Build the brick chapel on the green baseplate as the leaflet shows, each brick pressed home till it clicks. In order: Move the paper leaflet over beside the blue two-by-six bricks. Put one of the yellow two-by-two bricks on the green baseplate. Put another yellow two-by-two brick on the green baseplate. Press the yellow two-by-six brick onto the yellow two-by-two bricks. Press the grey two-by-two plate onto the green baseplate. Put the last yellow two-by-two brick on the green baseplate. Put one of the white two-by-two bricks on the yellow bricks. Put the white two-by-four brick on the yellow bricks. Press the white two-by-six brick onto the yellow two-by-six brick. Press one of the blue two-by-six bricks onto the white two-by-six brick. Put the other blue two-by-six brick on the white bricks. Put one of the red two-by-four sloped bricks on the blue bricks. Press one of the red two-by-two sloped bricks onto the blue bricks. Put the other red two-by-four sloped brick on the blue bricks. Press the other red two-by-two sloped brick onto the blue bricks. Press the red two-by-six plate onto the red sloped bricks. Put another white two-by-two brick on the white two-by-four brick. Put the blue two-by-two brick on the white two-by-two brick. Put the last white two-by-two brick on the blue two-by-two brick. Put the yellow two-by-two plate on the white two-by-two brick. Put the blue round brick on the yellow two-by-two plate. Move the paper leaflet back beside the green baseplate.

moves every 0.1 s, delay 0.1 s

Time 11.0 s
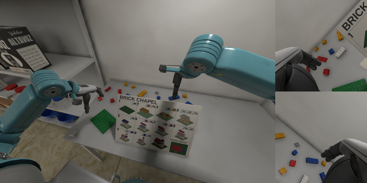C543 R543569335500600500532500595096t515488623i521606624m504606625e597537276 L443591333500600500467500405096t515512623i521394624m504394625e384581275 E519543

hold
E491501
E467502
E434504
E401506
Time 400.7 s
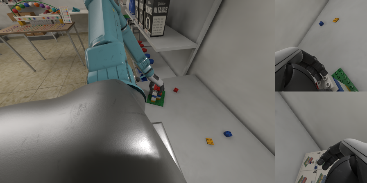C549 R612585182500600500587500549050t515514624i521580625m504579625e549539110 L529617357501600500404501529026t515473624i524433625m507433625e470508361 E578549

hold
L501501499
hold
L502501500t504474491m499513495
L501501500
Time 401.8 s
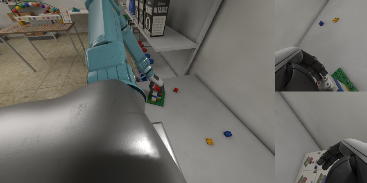C549 R612585182500600500587500549050t515514624i521580625m504579625e549539110 L530617357501600500404501529025t516473624i524433625m507433625e470509361 E578549

L499507501
L499508501
L499508501
hold
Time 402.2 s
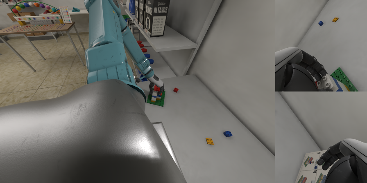C549 R612586182500600500587500549050t515514624i521580625m504579625e549539110 L530618357502600501404501529025t516473624i523433625m507433625e470510361 E578549

hold
L499506501t503466486i499516495
L499504500
L499502500
L500501500
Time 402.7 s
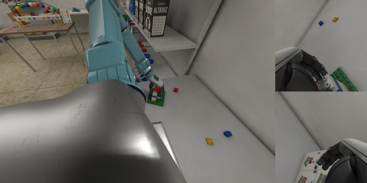C549 R612586182500600500587500549050t515514624i521580625m504579625e549539110 L530618357501600501404501529025t515473624i524433625m507433625e470510361 E578549

L500501500
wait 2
Lt502482495i499508498m499509497
L499500500t500499500i500501500m500501500
Lt500501500i500499500m500499500
Lt500501500i500498500m500499500
Lt500501500i500498500m500498500
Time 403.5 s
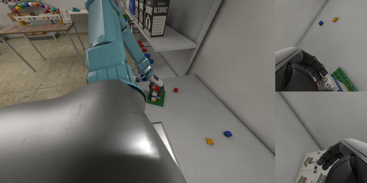C549 R612585182500600500587500549050t515514624i521580625m504579625e549539110 L529618357501600500404501529028t515475624i524432625m507432626e470509361 E578549

L500500500t500502500i500498500m500498500
L500495500t500509499i500492500m500491499
L500490500t500508500m500493500
L500484500t500505500i500496500
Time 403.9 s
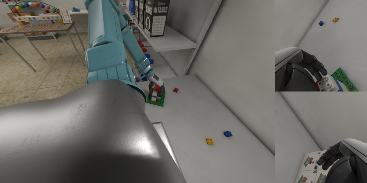C549 R612585182500600500587500549050t515514624i521580625m504579625e549539109 L529617357501600500404501529039t515481624i524426625m507426625e470509361 E578549

L501479500
L501479500
L500484500
L500491500
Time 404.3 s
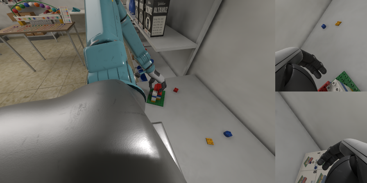C549 R612585182500600500587500549050t515514624i521580625m504579625e549539110 L529609357501600501404501529045t515484624i524424625m507423625e471501357 E578549

hold
hold
hold
L503500494
L508500487500499500500
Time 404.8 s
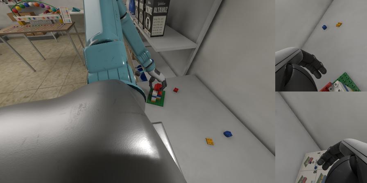C549 R612585182500600500587500549050t515514624i521580625m504579625e549539110 L530607357501600500404501529045t515484624i524424625m507423625e471499356 E578549

L513499477
L518499469500498500500
L522500462
L524500457499498500500
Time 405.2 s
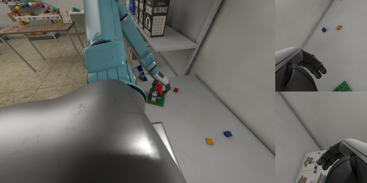C549 R612585182500600500587500549050t515514624i521580625m504579625e549539110 L535607348501600501404501527045t515484624i524424625m507423625e470501357 E578549

L525500456499498499500
L527501456500498499500
L529502458500498500500
L531504460500498500500
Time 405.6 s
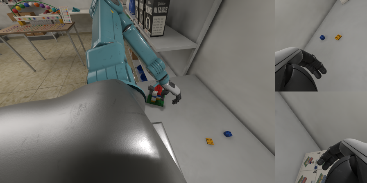C549 R612585182500600500587500549050t515514624i521580625m504579625e549539110 L546607329501600500403501524045t515484624i524424625m507423625e472515363 E578549

L531506465500498500500
L530507468500498500500e520604493
L533509469500498500500
L537511468500498500500
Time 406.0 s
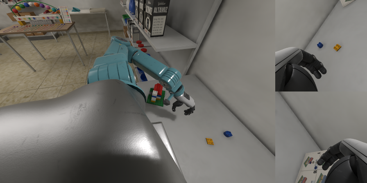C549 R612585182500600500587500549050t515514624i521580625m504579625e549539109 L558609314500600500402501521045t515484624i524424625m507423625e478553366 E578549

L539513470500498500500
L541514472500498499500
L542516475500498499500
L542517477500498500500
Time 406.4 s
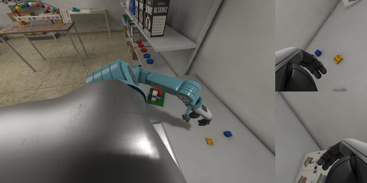C549 R612585182500600500587500549050t515514624i521580625m504579625e549539110 L575615302500600499402500518045t515484624i524424625m507423625e497580354 E578549

L541519478500498500500
L541521478500498499500
L536523481500498499500
L529523485
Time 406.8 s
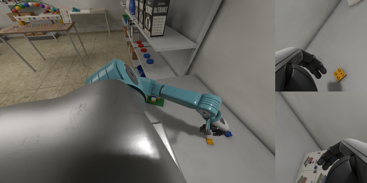C549 R612585182500600500587500549050t515514624i521580625m504579625e549539110 L593622292500600499401500515045t515484624i524424625m507423625e513589340 E578549

L520521491500499499500
L510518496
L504511499
hold
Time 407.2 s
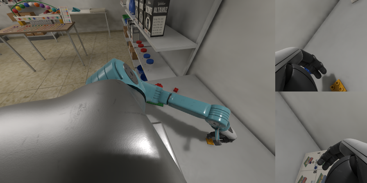C549 R612585182500600500587500549050t515514624i521580625m504579625e549539110 L602631288500600500401500514045t515483624i524424625m507423625e518592333 E578549

hold
hold
Li499499500
Lt500504501i499494501m499507497
Lt500513502i496483502m498522484
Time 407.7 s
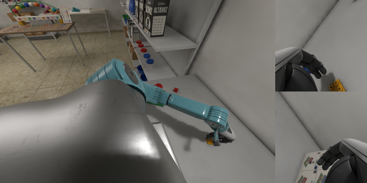C549 R612585182500600500587500549050t515514624i521580625m504579625e549539110 L602632288501600500401501514045t515484624i524423625m507423625e518593332 E578549

Lt500523500i494479500m499531465
Lt500523498i494478497m500524457
Lt500516497i495486497m501511467
Lm501502487
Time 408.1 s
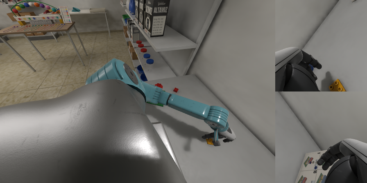C549 R612585182500600500587500549050t515514624i521580625m504579625e549539110 L602632288501600499401501514065t515507624i518399625m506456585e518593332 E578549

Lm500501494
Lm500500497
Lt500493501i499503501
Lt500487501i499508501
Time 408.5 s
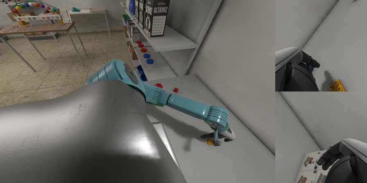C549 R612585182500600500587500549050t515514624i521580625m504579625e549539110 L602632288500600499401501514070t515512623i516396624m506457575e518593332 E578549

Lt500485500i499513501
Lt500488495i500512498
Lt500489489i500511492
Lt501489484i501511484
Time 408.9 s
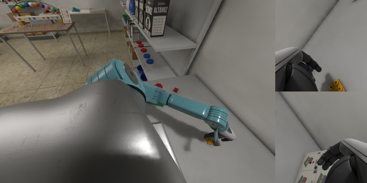C549 R612585182500600500587500549050t515514624i521580625m504579625e549539110 L602632288500600499401501514045t515494622i515411624m506456574e518593332 E578549

Lt501491487i501511485
Li500503492
Lt500497497i501503497
Lt499498500i500502499m500500499
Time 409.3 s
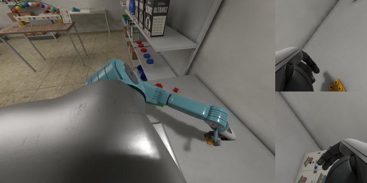C549 R612585182500600500587500549050t515514624i521580625m504579625e549539110 L602632288500600499401501514028t516483607i516423609m506456574e518593332 E578549

Lt500499499i500499499m501500500
Li500501499m501500500
Lm500500501
Lm499500500
L500502500
L499507499
L499513499
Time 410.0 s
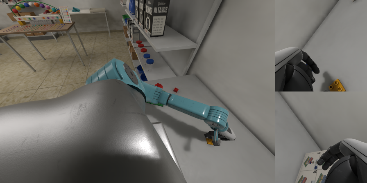C549 R612585182500600500587500549050t515514624i521580625m504579625e549539110 L602633288501600499401501514027t517482606i516424607m506456574e518593332 E578549

L499519499
L499522500
L499521500
L500517500
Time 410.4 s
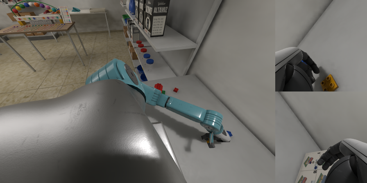C549 R612585182500600500587500549050t515514624i521580625m504579625e549539110 L601641287500600499401500514027t517482606i516424607m506456574e516595331 E578549

L500511500501500500500
L500505500
hold
L500500500
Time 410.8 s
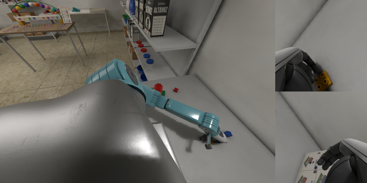C549 R612585182500600500587500549050t515514624i521580625m504579625e549539110 L601645287500600500401500514027t517482606i516424607m506456574e516596330 E578549

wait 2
Lt500497500i500504500
Lt501491500i501509500
Lt501489500i501512500
Lt501491500i501505500
Li501505500
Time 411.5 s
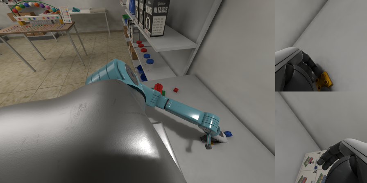C549 R612585182500600500587500549050t515514624i521580625m504579625e549539110 L601645287500600500401500514015t517475607i517432608m506456574e516596330 E578549

Lt499505499i500502499
Lt499503499i500505498m501500498
Lt500500498i501506497m501500497
L500499500t500495499i501507498m500500497
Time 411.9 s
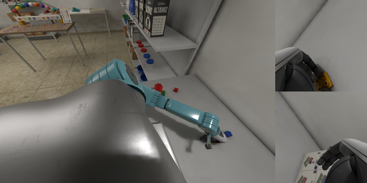C549 R612585182500600500587500549050t515514624i521580625m504579625e549539110 L601645287500600500401500514017t516477606i517435607m506456573e516596330 E578549

L500496500m500500497
L500490500t500495498m500500497
L500481500m500500497
L501471501m500500497e507490509
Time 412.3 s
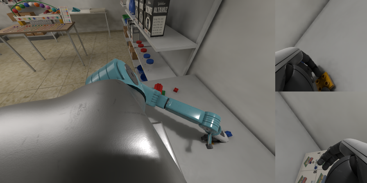C549 R612585182500600500587500549050t515514624i521580625m504579625e549539110 L601642287500600500401500514016t517476607i517434608m506456569e516596330 E578549

L501460503
L501453505m500500497
L502450507500501501500
L502450510m500500497
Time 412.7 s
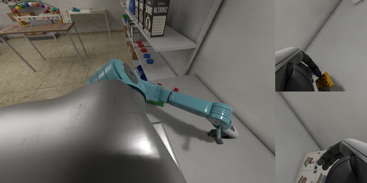C549 R612585182500600500587500549050t515514624i521580625m504579625e549539110 L602624289501600500401500514015t518476607i517434609m506456566e519591334 E578549

L503450511500501500500
L502451512500501500500
L501452515t499497498m500499499
L497455518500501501500
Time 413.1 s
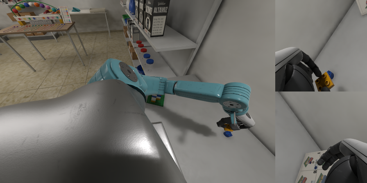C549 R612585182500600500587500549050t515514624i521580625m504579625e549539110 L603601295500600500401500516015t518476607i517434609m506456563e526581339 E578549

L489461524500502501500
L480469530500502500500
L471483534500502500500
L466496534500502501500
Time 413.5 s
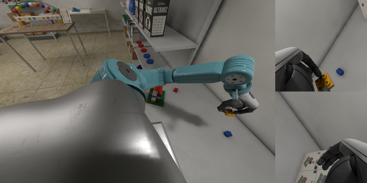C549 R612585182500600500587500549050t515514624i521580625m504579625e549539110 L597588305501600500402501518016t518476607i517434609m506455563e524576346 E578549

L464506533499502501500
L463513532499502500500e445488527
L462516531500502500500
L463517529500502501500
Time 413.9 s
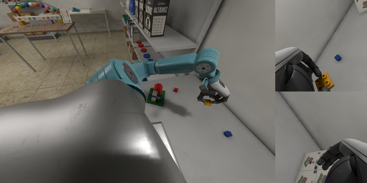C549 R612585182500600500587500549050t515514624i521580625m504579625e549539109 L581591318501600500402501521016t518476607i517434609m506455563e503572357 E578549

L468515526
L472513524500501500500e454449516
L475511521500501500500e465420515
L478509517500502501500e483405508
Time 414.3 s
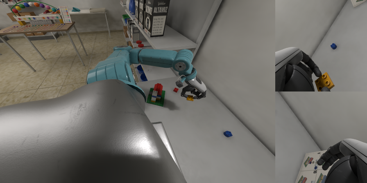C549 R612585182500600500587500549050t515514624i521580625m504579625e549539109 L568597329501600500403501523016t518476607i517434609m506455563e481557365 E578549

L480508515e495414498
L481508515
L477508518499501500500
L469511524
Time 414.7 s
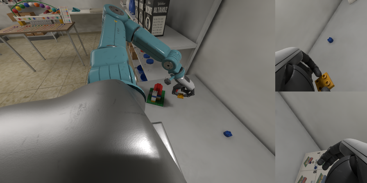C549 R612585182500600500587500549050t515514624i521580625m504579625e549539110 L559601336500600500403500525016t518476607i517434609m506455563e475523366 E578549

L464511528500501500500t498497498i502508496e491461485
L465508528e478484490
L466506527500501500500e464505494
L464508525500502500500
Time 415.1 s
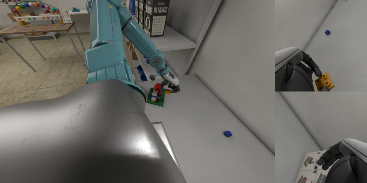C549 R612585182500600500587500549050t515514624i521580625m504579625e549539110 L544604347500600500403500526016t517476607i518434608m506455563e470509361 E578549

L463511523
L470516518500502501500
L480522513
L489521507
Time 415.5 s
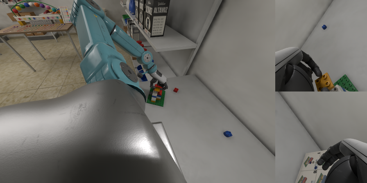C549 R612586182500600500587500549050t515514624i521580625m504579625e549539110 L531610356500600500404500528016t516476608i518434608m506455563e455516358 E578549

L496515503
L499507500
hold
L500500500
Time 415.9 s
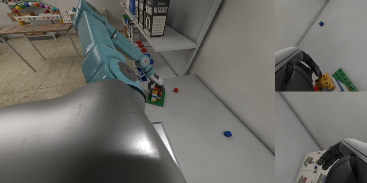C549 R612586182500600500587500549050t515514624i521580625m504579625e549539110 L529615357500600500404500528016t516476608i518434608m506455563e454520359 E578549

hold
hold
hold
L501501501496499501500
L502502501492498502500
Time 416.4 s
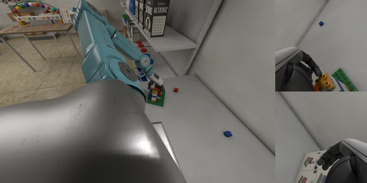C549 R612586182500600500587500549050t515514624i521580625m504579625e549539110 L529615358499600500404500528016t516476608i518434608m506455563e454520359 E578549

L503503502490498503500
L503503502491498503500
L502503501494499502500
L500503500498499501500
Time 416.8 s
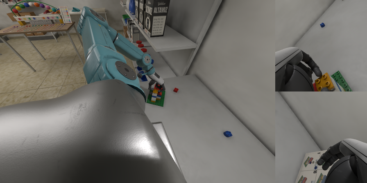C549 R612586182500600500587500549050t515514624i521580625m504579625e549539110 L530617358496599486403499525016t516476608i518434608m506455563e455524361 E578549

L500503500
L500502500
L500501499
hold
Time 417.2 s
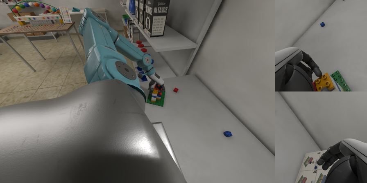C549 R612586182500600500587500549050t515514624i521580625m504579625e549539110 L530618358495599486403499525016t516476608i518434608m506455563e456525361 E578549

L500501499
L501501500
L501501501
hold
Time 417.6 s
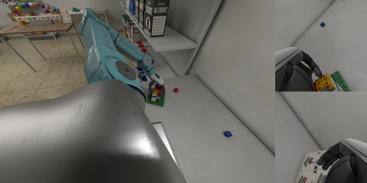C549 R612586182500600500587500549050t515514624i521580625m504579625e549539110 L530618358495599486403499524016t516476607i518434608m506455563e456525361 E578549

L500501501
L499502501
hold
L499502500
hold
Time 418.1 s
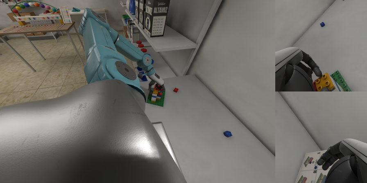C549 R612586182500600500587500549050t515514624i521580625m504579625e549539110 L530618358495599486403499525016t517475607i518434608m506455563e456525361 E578549

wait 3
L499501501
L498501501
hold
hold
L499501500
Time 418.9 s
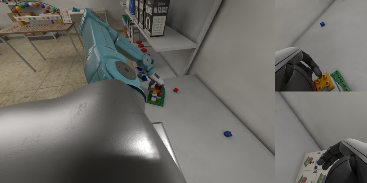C549 R612586182500600500587500549050t515514624i521580625m504579625e549539110 L530618358495599486403499524016t517475607i518434608m506455563e456525361 E578549

hold
hold
L500501500
Lt500497498
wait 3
L500502500t500493496i501512495m500500501
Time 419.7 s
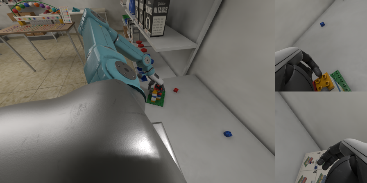C549 R612586182500600500587500549050t515514624i521580625m504579625e549539110 L530618358495599486403499525016t517475607i518434608m506455563e456525361 E578549

L500504500t501487494i502516492
L500506500i503517491
L499507500t501486494m500500499
L499508500
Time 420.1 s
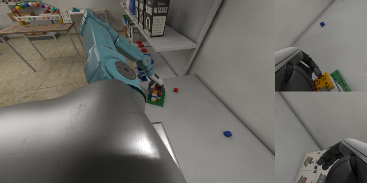C549 R612586182500600500587500549050t515514624i521580625m504579625e549539110 L530619358496599486403499525016t517475607i519434608m506455564e456526361 E578549

L499508500
L499508499
hold
L499506499
L499504499
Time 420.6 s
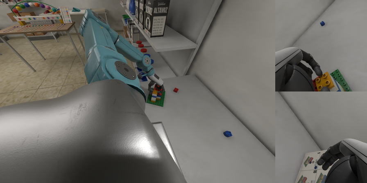C549 R612586182500600500587500549050t515514624i521580625m504579625e549539110 L530619358496599486403499524016t518475606i520434608m506455563e456526362 E578549

L500503499
L500501499
hold
hold
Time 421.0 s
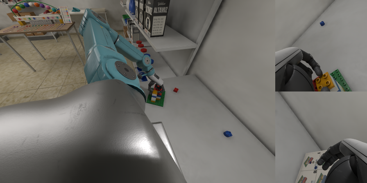C549 R612586182500600500587500549050t515514624i521580625m504579625e549539110 L530619358495599486403499524015t518475607i520434608m506455563e456526361 E578549

Lt500489496i500513494
L500501499t500496498i500505498
Lt500501500i501500500
L500501500t501502500i501499500
Lt500503500i500498500
Lt500503500i500497500
Lt499505500i499493500m500500502
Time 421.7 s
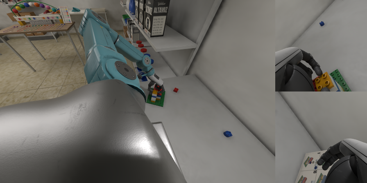C549 R612586182500600500587500549050t515514624i521580625m504579625e549539110 L529619358495599486403499525018t518477607i520433608m506455563e456526361 E578549

Lt499503500i498494500m500501506
Li497495499
Li498498499m500500506
Lm500500506
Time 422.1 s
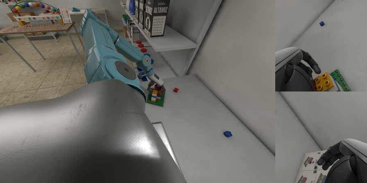C549 R612586182500600500587500549050t515514624i521580625m504579625e549539110 L530619358495599486403499525025t517481607i518426608m506456567e456526361 E578549

Li499500500m500500505
hold
hold
L500499500t500500499m500500501
